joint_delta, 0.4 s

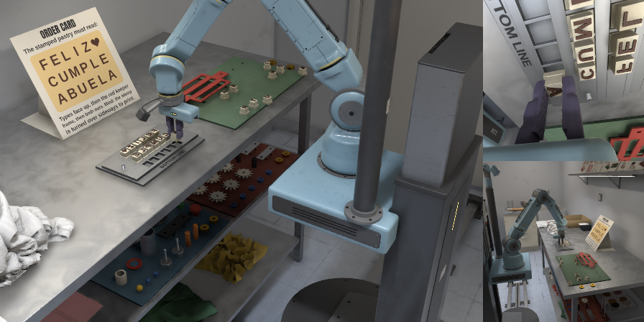R joints -17 33 11 113 -21 40 114, 483 200 901, 1 0 -100, 100 1 1, 17. Torso joints 502. Base. Camera -457 1304 1739, 46 -70 -55, -84 -54 -1

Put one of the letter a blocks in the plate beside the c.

R496506496508502484508493
